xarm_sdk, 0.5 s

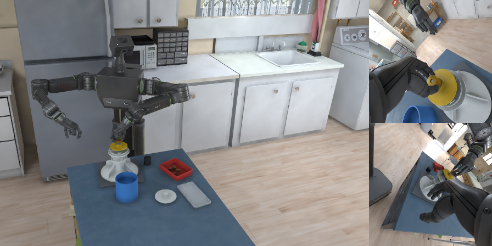R 505 -150 203, 0 0 -100, -17 98 0, 44, tips 13 11 105, 20 68 105, 6 68 105, -8 33 56, -18 33 50. L 518 115 216, 0 -1 -100, -37 93 -1, 22, tips 14 -23 104, 20 -57 105, 5 -57 106, -9 -36 47, -18 -35 43. Base. Camera 2196 638 1202, -89 -9 -45, -12 99 4
right.set_servo_cartesian([504.8, -149.6, 202.9, -180.0, 0.0, -169.9])
right.set_gripper_position(464)
right.move_thumb(12.6, 11.1, 104.7)
right.move_index(19.8, 67.5, 105.1)
right.move_middle(5.8, 68.0, 105.4)
right.move_ring(-8.4, 33.4, 55.7)
right.move_little(-18.0, 32.8, 49.8)
left.set_servo_cartesian([518.0, 114.9, 215.9, -179.6, 0.1, -158.3])
left.set_gripper_position(227)
left.move_thumb(13.9, -22.8, 104.0)
left.move_index(20.1, -56.7, 105.2)
left.move_middle(4.6, -57.1, 105.5)
left.move_ring(-8.9, -35.9, 47.1)
left.move_little(-18.2, -35.0, 43.1)
base.move(0.0, 0.0, 0.0)

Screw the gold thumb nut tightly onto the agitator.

right.set_servo_cartesian([504.8, -149.7, 202.8, -180.0, -0.1, -169.9])
right.set_gripper_position(462)
right.move_thumb(12.6, 11.5, 104.6)
right.move_index(19.8, 67.6, 105.1)
right.move_ring(-8.4, 33.3, 55.7)
right.move_little(-17.9, 32.9, 49.5)
left.set_servo_cartesian([517.8, 114.9, 221.5, -179.9, 0.0, -158.7])
left.set_gripper_position(321)
left.move_thumb(14.9, -16.5, 103.8)
left.move_index(20.3, -62.9, 105.1)
left.move_middle(3.7, -62.0, 104.8)
left.move_ring(-9.1, -36.1, 46.7)
left.move_little(-17.8, -35.0, 43.3)
base.move(-0.1, -0.1, 0.0)
